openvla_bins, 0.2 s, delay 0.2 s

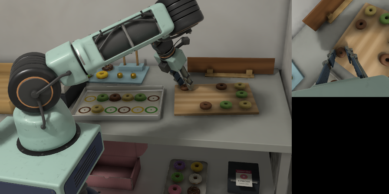R 151 -55 1360, 42 56 71, 69 31 -65, 39. Camera 664, -8 -87 -49

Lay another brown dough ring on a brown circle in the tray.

128 124 126 128 128 128 68
